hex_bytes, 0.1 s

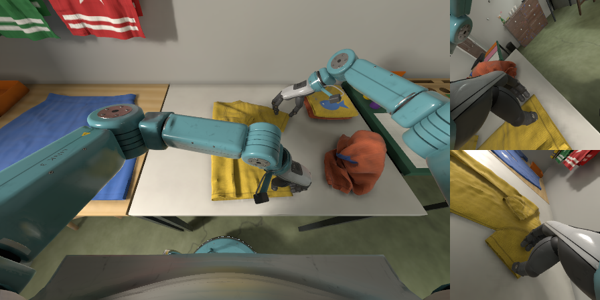R 238 429 455, 0 100 0, -95 1 31, 39, tips 15 20 124, 21 74 126, 4 74 125. L 174 428 144, 0 100 0, -100 0 1, 36, tips 15 -21 125, 21 -72 126, 4 -72 125. Base. Head 0 57. Camera 1242, 0 84 54, 100 0 0

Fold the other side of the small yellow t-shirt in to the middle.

7FA8038328008008009708008008008008008008008008007F77FC8388008008009FF800800800800800800800800800800800800800800
